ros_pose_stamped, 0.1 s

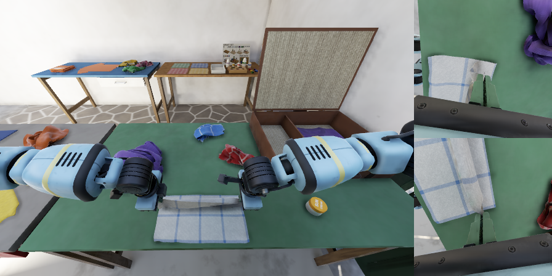R 402 -129 879, 18 1 -98, 98 1 18, 2. L 401 174 878, 18 0 -98, 98 1 18, 2. Base. Head 0 41. Camera 169 0 1377, 75 0 -66, 0 -100 0
right_pose: {position: {x: 0.4022, y: -0.1287, z: 0.8795}, orientation: {x: 0.702, y: 0.706, z: 0.066, w: 0.061}}
right_gripper: {position: 0.0023}
left_pose: {position: {x: 0.4008, y: 0.1736, z: 0.8781}, orientation: {x: 0.701, y: 0.707, z: 0.062, w: 0.066}}
left_gripper: {position: 0.0023}
base: {forward: 0.0000, left: 0.0000, turn_left: 0.000}
head: {pan: -0.001, tilt: 0.722}

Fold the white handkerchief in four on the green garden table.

right_pose: {position: {x: 0.3826, y: -0.1294, z: 0.8632}, orientation: {x: 0.700, y: 0.704, z: 0.088, w: 0.083}}
right_gripper: {position: 0.0055}
left_pose: {position: {x: 0.3778, y: 0.1738, z: 0.8606}, orientation: {x: 0.699, y: 0.705, z: 0.084, w: 0.088}}
left_gripper: {position: 0.0054}
head: {pan: -0.001, tilt: 0.724}
